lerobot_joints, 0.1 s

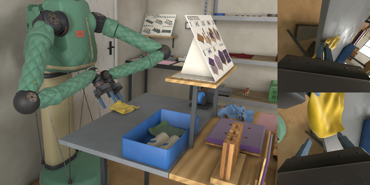R joints 32 47 -84 144 3 -97 -4, 422 -112 840, 55 0 -83, 83 0 55, 87. L joints 68 26 -125 137 1 -96 31, 439 8 821, 70 -13 -70, 71 -1 71, 6. Torso joints 762. Base. Camera 1311 -1423 1385, -44 85 -28, 88 47 2
{"right_j1.pos": 32.3, "right_j2.pos": 46.6, "right_j3.pos": -84.1, "right_j4.pos": 143.6, "right_j5.pos": 2.9, "right_j6.pos": -96.9, "right_j7.pos": -3.5, "right_grip.pos": 79, "left_j1.pos": 67.9, "left_j2.pos": 26.4, "left_j3.pos": -125.4, "left_j4.pos": 136.7, "left_j5.pos": 0.5, "left_j6.pos": -96.4, "left_j7.pos": 31.3, "left_grip.pos": 5, "t1.pos": 762.0, "forward.pos": 0.0, "left.pos": 0.0, "turn_left.pos": 0.0}

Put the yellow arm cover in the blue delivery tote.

{"right_j1.pos": 30.7, "right_j2.pos": 46.6, "right_j3.pos": -88.4, "right_j4.pos": 141.9, "right_j5.pos": -8.2, "right_j6.pos": -95.1, "right_j7.pos": -1.8, "right_grip.pos": 79, "left_j1.pos": 68.0, "left_j2.pos": 26.4, "left_j3.pos": -125.4, "left_j4.pos": 136.6, "left_j5.pos": 0.5, "left_j6.pos": -96.4, "left_j7.pos": 31.3, "left_grip.pos": 4, "t1.pos": 762.0, "forward.pos": 0.0, "left.pos": 0.0, "turn_left.pos": 0.0}
